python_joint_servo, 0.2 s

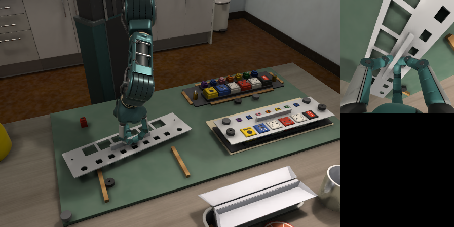R joints 48 20 52 -21 -106 -29, 268 -276 801, -1 -4 -100, 95 -31 0, 8, tips 0 -19 152, 8 4 149, -8 5 148. Torso joints 821. Base. Camera 827 -754 1457, -51 61 -61, 77 64 -1
arm.servo_j([0.842, 0.352, 0.899, -0.371, -1.850, -0.501])
arm.gripper.move(0.008)
arm.move_thumb(0.000, -0.019, 0.152)
arm.move_index(0.008, 0.004, 0.149)
arm.move_middle(-0.008, 0.005, 0.148)
torso.move(0.821)
base.move(0.000, 0.000, 0.000)

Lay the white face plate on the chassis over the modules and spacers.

arm.servo_j([0.845, 0.461, 0.790, -0.378, -1.847, -0.513])
arm.gripper.move(0.000)
arm.move_thumb(0.000, -0.003, 0.145)
arm.move_index(-0.004, -0.002, 0.141)
arm.move_middle(0.002, -0.001, 0.142)
